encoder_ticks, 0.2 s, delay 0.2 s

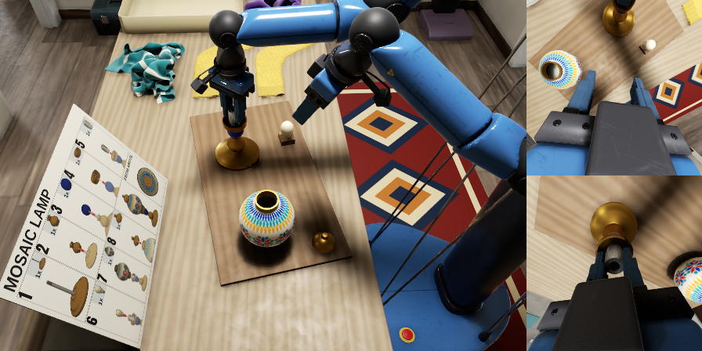R joints -3 26 62 0 -89 131, 590 -192 159, 0 0 -100, -79 62 0, 27. L joints -39 3 115 0 -91 0, 431 -64 285, 34 -27 -90, -62 -78 0, 56. Torso joints 827. Base. Camera 545 563 848, -2 -63 -78, -100 4 0
2019,2348,2756,2049,1039,3534,27,1608,2076,3352,2046,1008,2047,56,827,0,0,2048

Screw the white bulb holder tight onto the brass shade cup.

2019,2352,2747,2048,1045,3948,38,1609,2077,3351,2047,1009,2046,56,827,0,0,2048
